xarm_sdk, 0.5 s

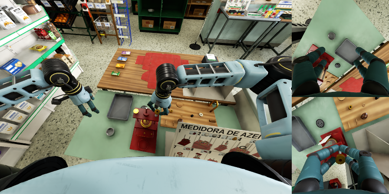R 343 -72 283, 0 0 -100, -53 -85 0, 0, tips 18 -10 128, 19 4 125, -19 19 131, -19 -19 130. L 359 270 295, 0 0 -100, 87 50 0, 72, tips 19 44 131, 19 -44 131, -19 -44 131, -19 44 131. Base. Camera 124 0 729, 55 -1 -84, -2 -100 0
right.set_servo_cartesian([342.9, -71.9, 283.3, 179.8, 0.1, -31.9])
right.set_gripper_position(0)
right.move_thumb(18.5, -9.9, 127.5)
right.move_index(18.6, 3.7, 125.4)
right.move_middle(-18.6, 18.6, 130.8)
right.move_ring(-18.6, -18.8, 130.5)
left.set_servo_cartesian([359.2, 269.6, 295.5, 180.0, -0.1, 119.7])
left.set_gripper_position(550)
left.move_thumb(18.6, 44.2, 131.1)
left.move_index(18.6, -44.2, 131.1)
left.move_middle(-18.6, -44.1, 131.0)
left.move_ring(-18.6, 44.0, 130.7)
base.move(0.0, 0.0, 0.0)

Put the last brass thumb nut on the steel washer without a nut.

right.set_servo_cartesian([344.0, -72.2, 272.3, 179.8, 0.1, -31.9])
right.move_thumb(18.5, -8.4, 126.5)
right.move_index(18.6, 1.8, 124.6)
right.move_middle(-18.6, 0.9, 123.5)
right.move_ring(-18.6, -1.2, 123.3)
left.set_servo_cartesian([359.2, 269.4, 295.5, 180.0, -0.1, 119.7])
left.set_gripper_position(547)
left.move_thumb(18.6, 44.1, 131.1)
left.move_index(18.6, -43.9, 131.1)
left.move_middle(-18.6, -43.8, 131.0)
base.move(-0.1, -0.2, 0.0)
